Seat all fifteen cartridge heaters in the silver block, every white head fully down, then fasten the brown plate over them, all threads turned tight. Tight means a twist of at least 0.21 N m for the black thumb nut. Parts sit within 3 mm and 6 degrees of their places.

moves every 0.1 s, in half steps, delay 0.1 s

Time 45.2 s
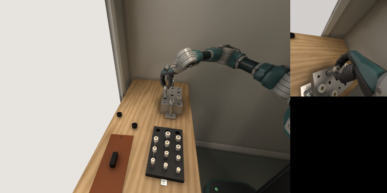C536 R525608421500600500445500584015t515532624i524561625m506562625r490543556l478542551e610571442

R501510498
R503510497
R503508495
R503508495
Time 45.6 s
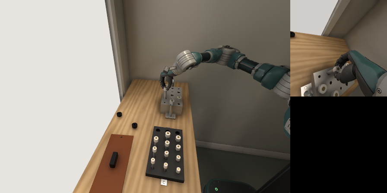C536 R525611421500600500445500584015t515532624i524561625m506562625r490543556l478542551e610572442

R503506495
hold
R503500497
hold
hold
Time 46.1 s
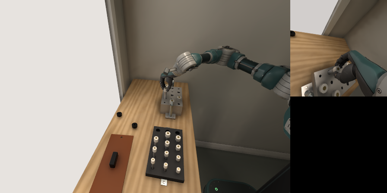C536 R526612420500600500445500584015t515532624i524561625m506562625r490543556l478542551e610573442

R501512498
R503526497t500515495m500492496
R503538497
R503542497
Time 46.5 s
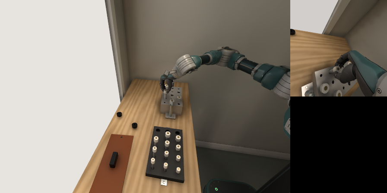C536 R526617421500600500445500584015t514532624i524561625m506562625r490543556l478542551e610575443

R503542495
R501536498
R501524498
R501514498
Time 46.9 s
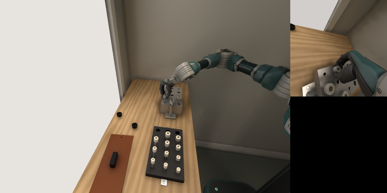C536 R526625420500600500445500584015t514532624i524561625m506562625r490543556l478542551e610577443

hold
hold
Rt501511497i499495498m500494498
Rt500504499i500498499m500498499
R503498497t500499500i500501500m500501500
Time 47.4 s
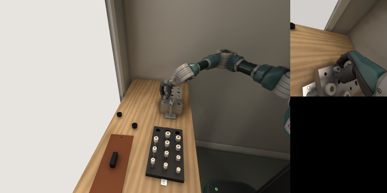C536 R526626420500600500445500584015t514531624i524561625m506562625r490543556l478542551e610578443

R503494497t500499500i500501500m500501500
R501482498t500498500i500502500m500502500
R501468496t500498500i500502500m500502500
R500446484500496500500t500494500i500506500m500506500r500499501l500499501
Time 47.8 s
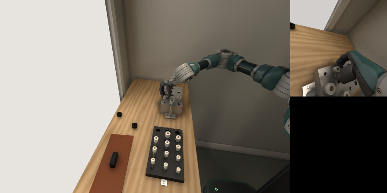C536 R526625420500600500445500584019t514529624i524563625m506564625r490543556l478542551e610577443

R499434465500490500500t501492500i500509500m500507500r500499502
R496444435500486500500m500506500r500498506l501498505e475472486
R494466406500484500500r500499504l501499504
R495486391500484500500r500497504l501499506
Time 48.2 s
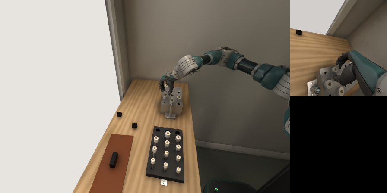C536 R525612410500600500439500579035t514522624i524572625m506572625r490541560l478540554e605571439

R493500388500486500500r500498503
R493508388500486500500r500499503l500499504
R493508388500484500500r500500502l500500502
R496510389500486500500r500500502l500500501
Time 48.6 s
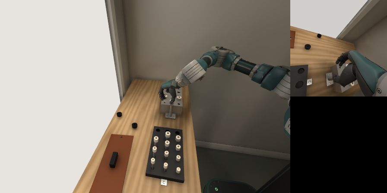C536 R523612389500600500431500573036t514521624i524573625m506572625r490539563l479539558e595571433

R496512389498486501500r500501502
R495516391498486501500
R494522398500488500500
R496534420500488500500
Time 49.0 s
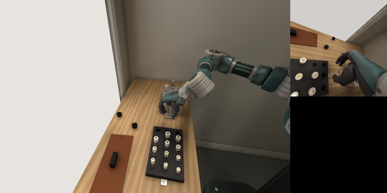C536 R522615366500600500424500565036t514521624i524573625m506572625r490540566l478539559e582572421

R498542447500490500500
R501536473500494500500
R501526489
hold
